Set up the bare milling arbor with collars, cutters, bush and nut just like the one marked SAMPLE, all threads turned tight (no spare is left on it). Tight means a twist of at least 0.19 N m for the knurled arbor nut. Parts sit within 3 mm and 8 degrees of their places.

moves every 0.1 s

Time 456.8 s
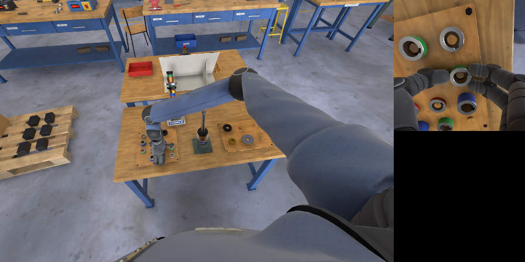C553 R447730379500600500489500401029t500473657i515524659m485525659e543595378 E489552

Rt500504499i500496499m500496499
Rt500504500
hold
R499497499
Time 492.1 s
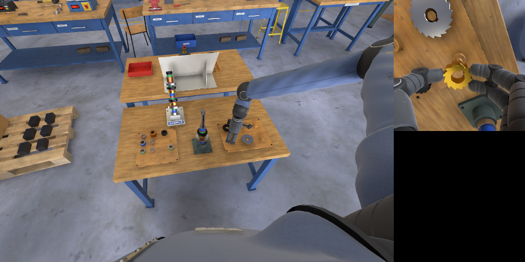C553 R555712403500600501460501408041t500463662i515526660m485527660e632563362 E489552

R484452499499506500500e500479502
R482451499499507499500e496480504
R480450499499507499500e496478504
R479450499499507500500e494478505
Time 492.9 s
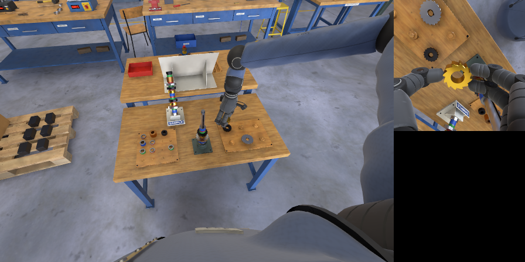C553 R538669403500600502441502420041t500463662i515526660m485526660e629543364 E489552

R478451497499508500500e488477505
R476452497499507500500t500507498i500493497m500493497
R474455497499507499500e484476507
R467460498499507499500e471463511
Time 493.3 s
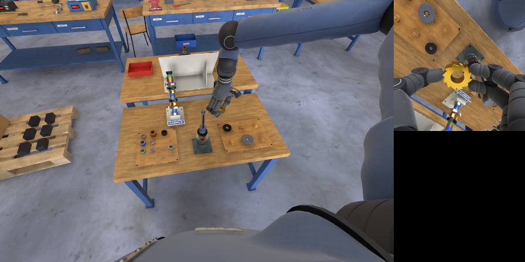C553 R527649402501600501432501427041t500462663i515526659m485526659e624531366 E489552

R461466499499506500500e460453512
R456475502499506500500e458466513
R456484503500505500500e461487514
R463490503500504500500e469497512
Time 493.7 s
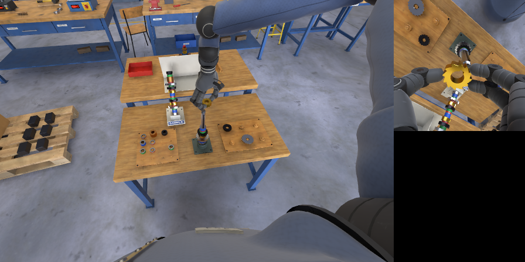C553 R509640404501600500426501433041t500462663i515526659m485526659e607516373 E489552

R473493503500503500500
R486497501
R495498499
hold
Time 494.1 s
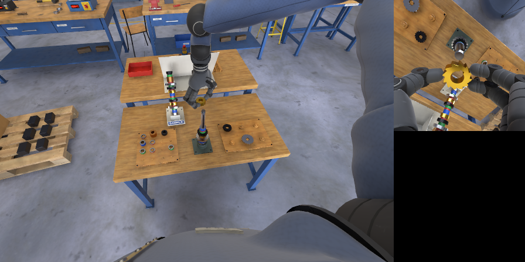C553 R504639405501600500424501435041t500462663i515526659m485526659e600516375 E489552

hold
hold
hold
hold
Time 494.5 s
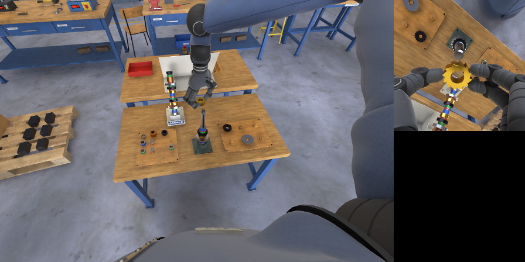C553 R504639405501600500424501435041t500462663i515526659m485526659e599516375 E489552

R499499498
hold
hold
hold
R503505494499500501500
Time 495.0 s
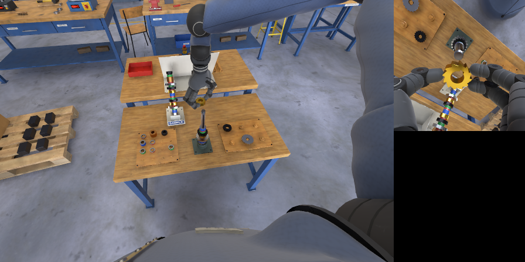C553 R504640404501600500424501434041t500462663i515526659m485526659e599516375 E489552

R507512490498500501500i500493496m500493497
R509515489498500501500
R507515490
R503514493499500501500
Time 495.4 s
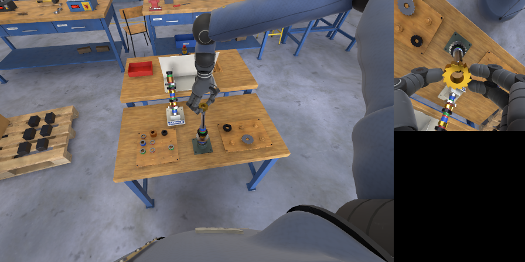C553 R507646401499600498424498435041t500462663i515526659m485526659e604521374 E489552

R500513496
R499512498e499508502
R499511499e498507502
R499511499502500502500e507509499
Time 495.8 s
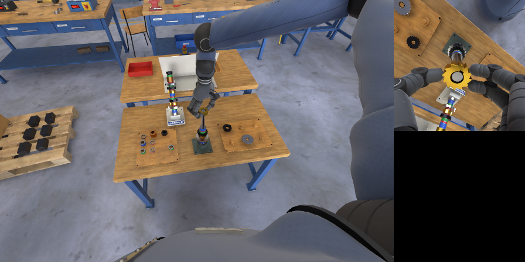C553 R507653400499600497424497435041t500462663i515526659m485526659e604525375 E489552

R499511499504500505500
R500512498506500509500
R500513498509500513500
R499513498510501515500
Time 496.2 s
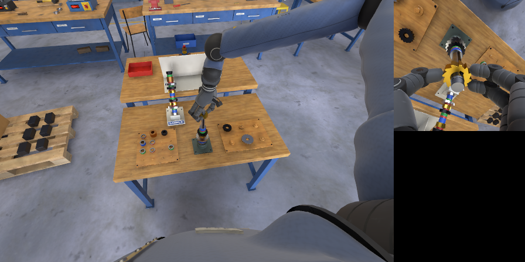C553 R507659400487599506425494434041t500462662i515526658m485526659e615532371 E489552

R499514498510501516500
R498516498511500516500
R499515498511500516500e546533473
R499514498511500516500e545532470
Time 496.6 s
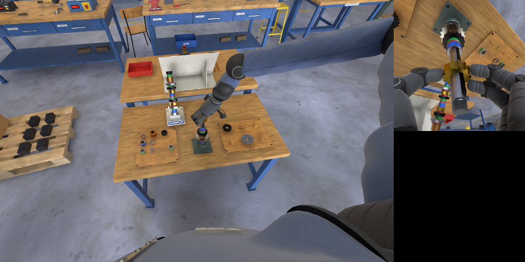C553 R506667401465591521427488433041t500461662i515525658m485524659e633544362 E489552

R499515498510500514500
R499519498505500507500
R498523499500500500500
R497522499498500498500
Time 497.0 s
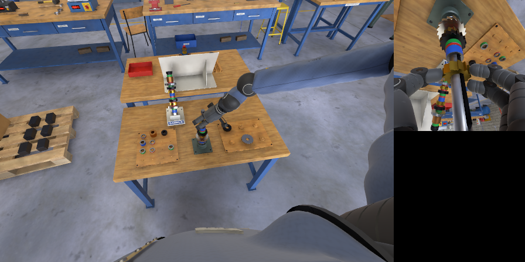C552 R506674401456585528428486432041t500461662i515525658m485524659e639554357 E489552

R497515499498500498500
R499506498
hold
hold
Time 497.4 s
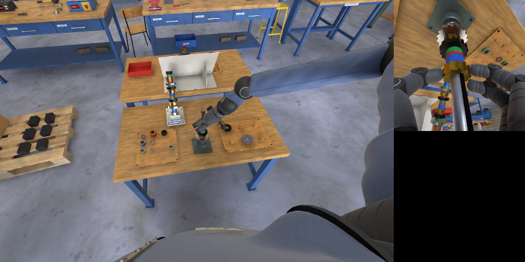C553 R507680401458587527428486432041t500461662i515525658m485524659e638556358 E489552

hold
Rt500504499i500497499m500497498
Rt500500501i500499500m500500501
Rt500498502i500502500m500502500
Rt500497504i500503500m500503500
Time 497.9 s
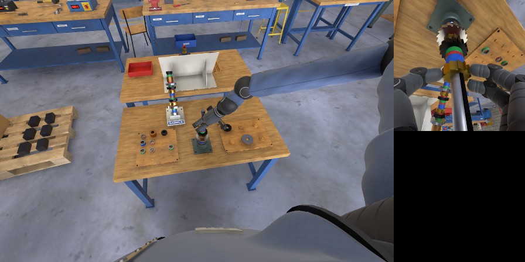C553 R507680401458587527428486432044t500459664i515526658m485525659e638556358 E489552

R498499499t500496506i500505500m500505500
Rt500494509i500510507m500511505
Rt500495506i500509507m500511506
Rt500502499i500507505m500508505
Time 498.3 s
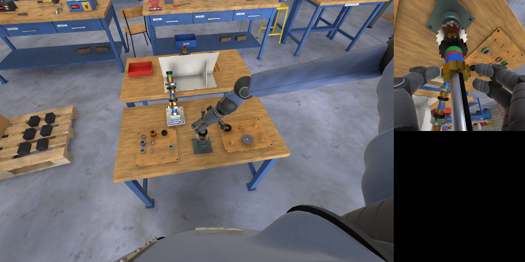C553 R506680401458587526428486432061t500453672i515536665m485536664e638556358 E489552

R500498499500500499500t500504495i500503502
Rt500503494i500502501
R499499499t500503495m500501501
Rt500503497
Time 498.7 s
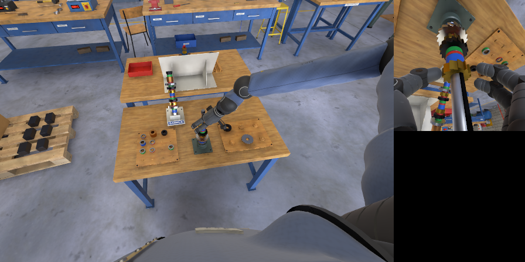C553 R506680401459587526428486432057t500458666i515538666m485538666e638556358 E489552

hold
hold
R504496489t500498505i500503505m500503505e507497495
R509494478499499499500e511496491
R507498465498498498500e507498493
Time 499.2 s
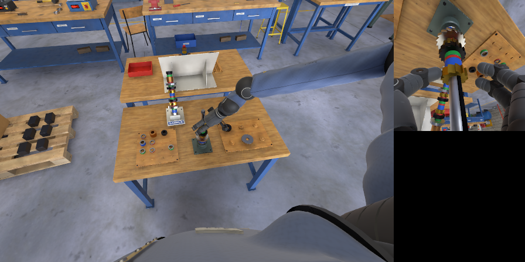C553 R509679396459588526428486432062t500456669i515541670m485541670e640555356 E489552

R499504456498496496500t500503498i500495493m500495493e499501501
R487509455497495495500t500504496i500494495m500493495e484505511
R476513459497495494500t500508494i500497501m500497501e470506522
R466517468496495493500t500502496i500499496m500499496e454507531
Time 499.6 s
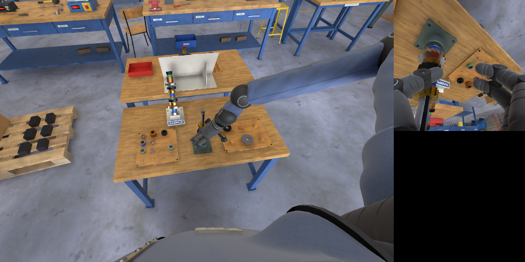C552 R504683378463591520432488428053t500461666i515536666m485536667e633556362 E489552

R458519477496495493500t500501495i500497494m500498494
R453518487497494493500t500500496i500498493m500498493e441522529
R452517495497494492500t500501495i500497497m500497497e439524526
R451517501497494492500t500502497m500497499e430515525
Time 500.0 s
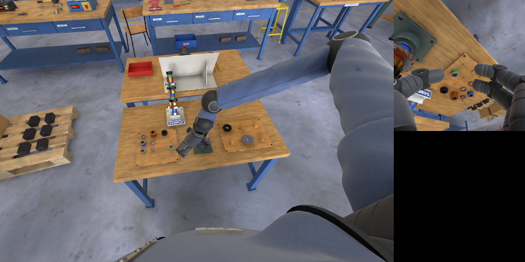C553 R485692372472595512437491423048t500464660i515533660m485534661e606564376 E489552

R451517506497494492500t500502499e427505523
R450516510497494492500t500503500
R451515513498494492500t500503501i500496499m500496499
R452516516499494492500t500508498i500492497m500492497
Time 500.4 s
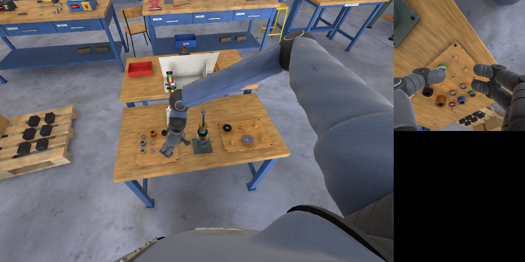C553 R464700376483598505444494417042t500467659i515531660m485531660e575567384 E489552

R453517517499494493500t500503500i500499500m500499500e432506505
R454517518499494493500t500499500i500503501m500503501
R455517518499495493500i500504502
R456519517500495494500
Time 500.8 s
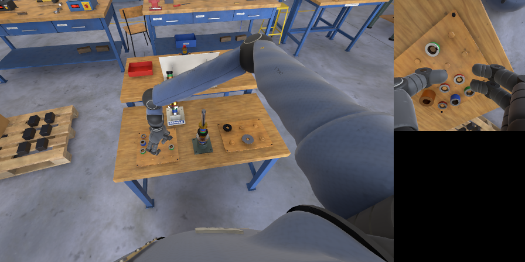C553 R444708384493600500451497413040t500468659i515530660m485530660e545570385 E489552

R459520516501496495500
R469517512501497496500
R478514508501498497500
R489508504501499499500
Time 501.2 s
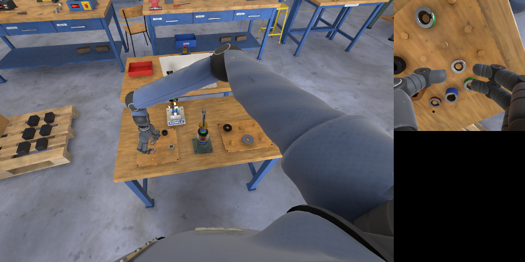C553 R431716390500600499455499410041t500468659i515531660m485531660e524576380 E489552

hold
hold
hold
hold
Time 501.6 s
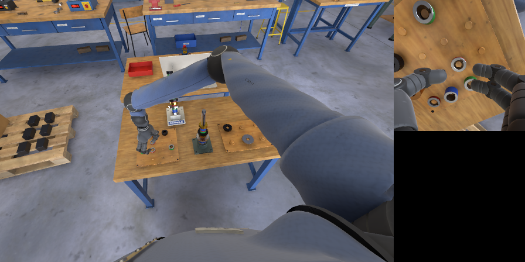C553 R429717391500600500456500410041t500468659i515531660m485531660e522576380 E489552

hold
hold
R500499499
hold
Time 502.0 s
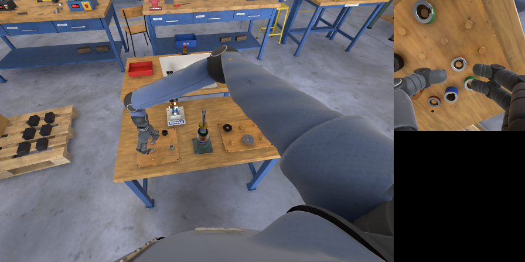C553 R430717391500600500456500410041t500468659i515531660m485531660e523576380 E489552

hold
hold
R500508500e494503498
R500517500e492509496
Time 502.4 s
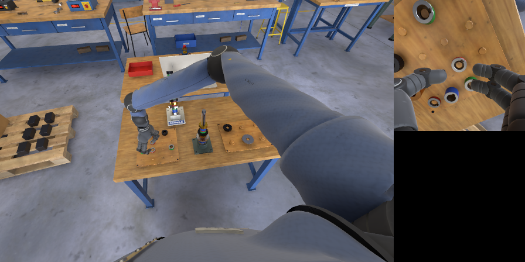C553 R430717391500600500456500410041t500468659i515531660m485531660e522576380 E489552

R500520499e493515495
R499518499t500503500e494515495
R499515499t500505499i500498499m500498499e495515495
R500511499t500502500i500498500m500497500
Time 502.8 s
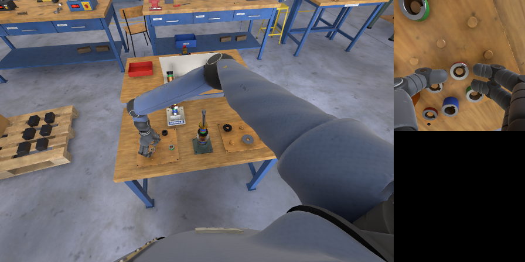C553 R430728391500600500456500410038t500470658i515530660m485531660e520582378 E489552

R500506499t500502500m500499500
Rt500502499i500498499m500499499
Rt500499500i500499500m500499500
Rt500502500i500496500m500496500
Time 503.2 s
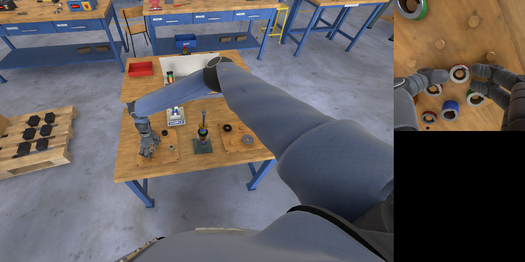C553 R430730391500600500456500410034t500472658i515528659m485529659e520584378 E489552

Rt500503501i500496501m500496501
Ri500495500m500496500
Rt500503500i500495500m500495500
Rt500503500i500495500m500495500
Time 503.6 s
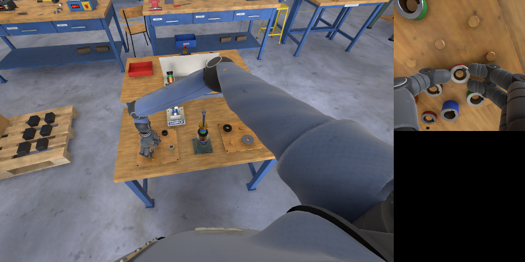C553 R430729391500600500456500410026t500475659i515523660m485523660e520584378 E489552

Ri500495500m500495500
R500499499t500499500i500499500m500499500
Rt500501499i500498499m500499499
Rt500502498i500498498m500498498
hold
Rt500504498i500497498m500497499
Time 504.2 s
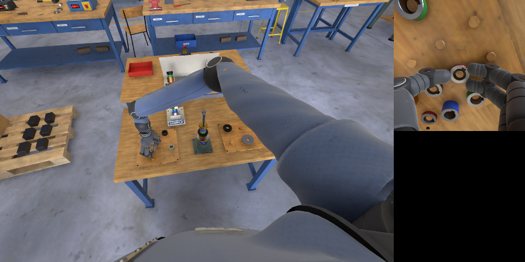C553 R430730391500600500456500410025t500475658i515522660m485522660e520584378 E489552

Rt500504499
hold
R499498499t500502499i500497499m500498499
R499496499
R500492499t500503499
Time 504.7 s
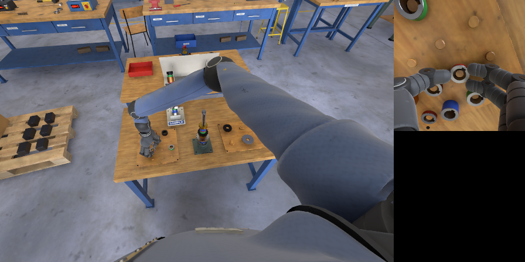C553 R430729391500600500456500410025t500474659i515522660m485522660e520584378 E489552

R503483499m500498500
R507474500
R515465502
R523459503500502499500m500498499e525471511
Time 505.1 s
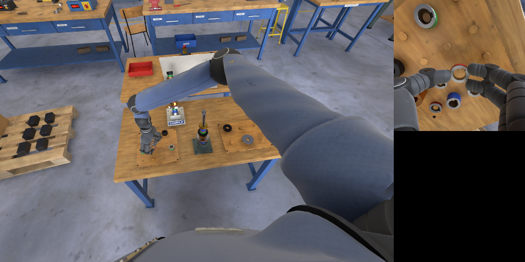C553 R434718392500600500456500410025t500475659i515522660m485522660e527577381 E489552

R529455504500504499500
R530455504499505500500m500497499
R531456505499506500500t500504498
R532457506499506499500
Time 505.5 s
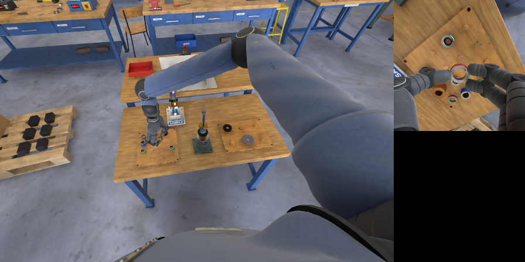C553 R447699394499600501449500414025t500475659i515522660m485522660e543563385 E489552

R532457505499506499500e535470504
R532457505499507499500
R533457505499507499500
R534458506499508499500
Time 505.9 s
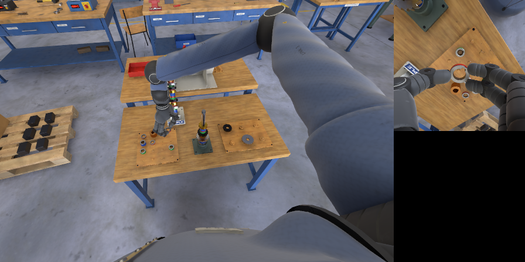C553 R460682396499600501442500419025t500475659i515522660m485522661e560550386 E489552

R535460506499508499500
R534459506499507499500e538475496
R535459507499507499500e536474494
R536461507499507499500e537473492
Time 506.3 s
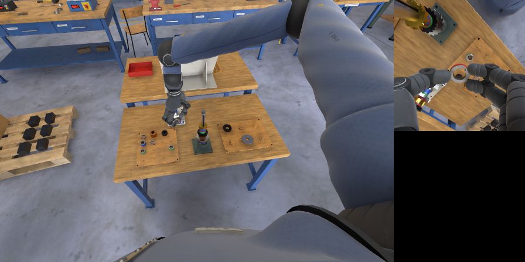C553 R477663399499600501432500427025t500475659i515522660m485522661e577539384 E489552

R538462506499507499500e535462489
R539463506499507499500e534464488
R540467506499506499500e536476487
R540472505499505499500e536474485
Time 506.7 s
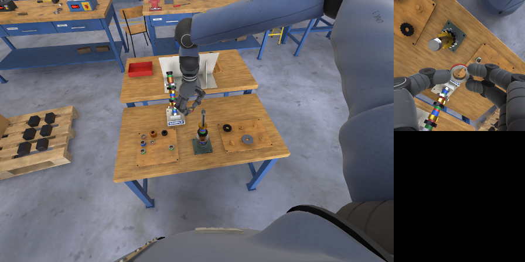C553 R492649402499600500426500433025t500475659i515522660m485522661e594525379 E489552

R533478503500504499500e526472486
R523483501e518479489
R511491500499501500500e508494495
hold
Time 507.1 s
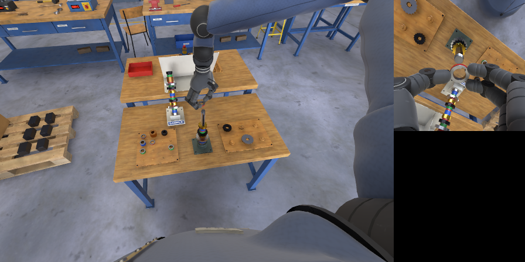C553 R505640404499600500422499437025t500475659i515522660m485522661e602515374 E489552

hold
R499499498500500499500
R500500497
R503506494502500500500
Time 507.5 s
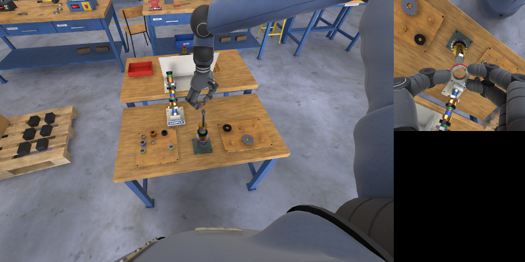C553 R506640403500600500422500437025t500475659i515522660m485522661e602516374 E489552

R505513491504500501500
R505516492
R503516494502500501500
R500515497
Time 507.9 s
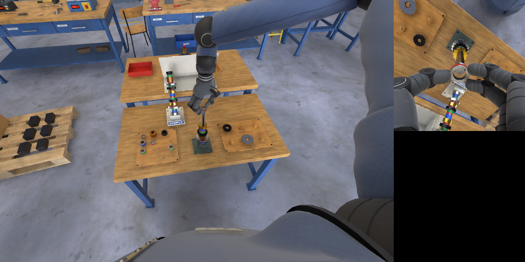C553 R508647401499600504422501437025t500475659i515522660m485522661e605520374 E489552

R499513498
R499512499e499507502
R500512498501500501500
R500510498503500504500
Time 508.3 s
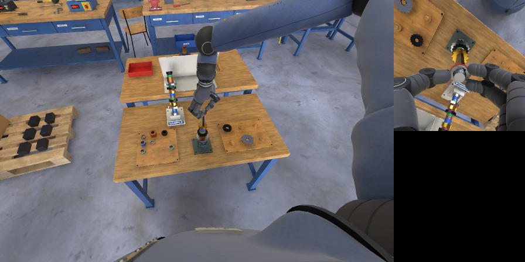C553 R508654401498600504422501437025t500475659i515522660m485522661e605524374 E489552

R500508498505500507500
R501503497507500511500
R501500496509500514500m500497498
R501499497510500515500
